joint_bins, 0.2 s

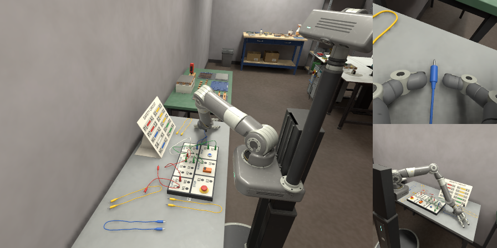R joints 39 73 -31 89 21 -23 115, 349 -725 871, 8 -79 -61, -97 -21 15, 22, tips 0 -24 158, 30 124 157, 0 22 160, -30 123 159. Torso joints 875. Base. Camera 303 886 1844, 10 -85 -51, -99 -13 2

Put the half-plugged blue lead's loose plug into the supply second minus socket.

127 129 127 127 129 129 128 37 128 128 128 128 128 128 128 128 128 128 128 128 128 128 128 128
